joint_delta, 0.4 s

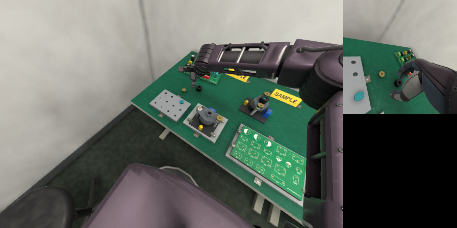R joints 107 -1 -113 83 74 -50 69, 530 163 874, 0 0 -100, 89 46 0, 37, tips 13 15 104, 20 64 105, 5 64 106, -8 34 55, -18 33 50. Torso joints 543. Base. Camera 111 35 1251, 47 28 -84, 51 -86 0

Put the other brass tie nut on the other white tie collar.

R328421614247521529153499t500500500i500500500m500501500r500500500l500501499 B500500500
